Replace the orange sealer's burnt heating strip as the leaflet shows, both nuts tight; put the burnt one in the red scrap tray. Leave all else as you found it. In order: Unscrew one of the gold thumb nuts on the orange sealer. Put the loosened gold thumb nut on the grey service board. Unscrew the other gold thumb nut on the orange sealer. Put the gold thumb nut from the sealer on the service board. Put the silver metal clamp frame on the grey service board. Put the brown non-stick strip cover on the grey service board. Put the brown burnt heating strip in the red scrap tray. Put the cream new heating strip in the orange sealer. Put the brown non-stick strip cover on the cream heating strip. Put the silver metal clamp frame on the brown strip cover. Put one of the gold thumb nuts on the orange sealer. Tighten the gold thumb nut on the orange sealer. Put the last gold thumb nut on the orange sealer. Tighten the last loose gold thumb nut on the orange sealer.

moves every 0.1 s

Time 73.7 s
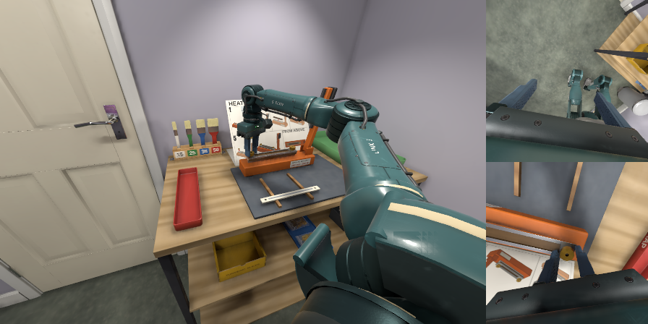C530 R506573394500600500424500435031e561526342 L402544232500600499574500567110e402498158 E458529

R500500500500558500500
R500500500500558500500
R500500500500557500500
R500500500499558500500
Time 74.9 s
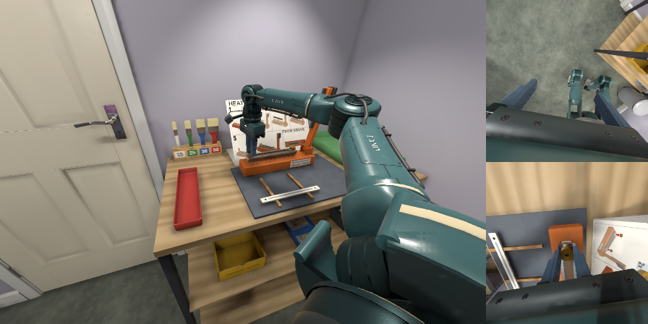C530 R506572394500600500454500589024e560523341 L402543232500600499574500567110e403498158 E458529

hold
R500500500500487500500
R500500500500465500493
R500500500500449500504
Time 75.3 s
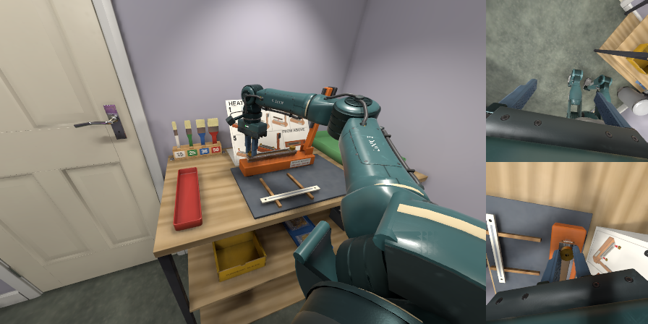C530 R506572394500600500427500569023e560524341 L402543232500600499574500567110e403498158 E458529

R500500500500444500500e500500500
R500500500500442500500
R500500500500442500500
R500500500500443500500
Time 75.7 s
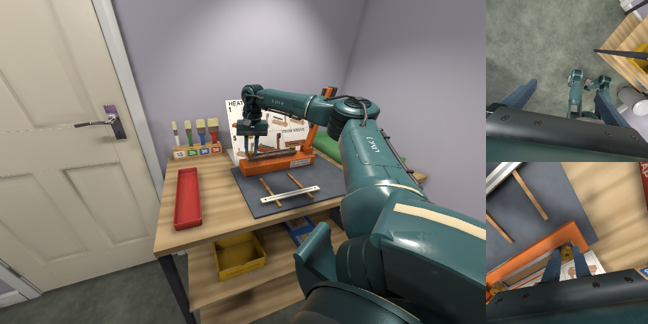C530 R506572394500600500400500490023e560525342 L402543232500600499574500567110e402498158 E458529

R500500500500444500500
R500500500500442500500e500500500
R500500500501442500500
R500500500501442500500
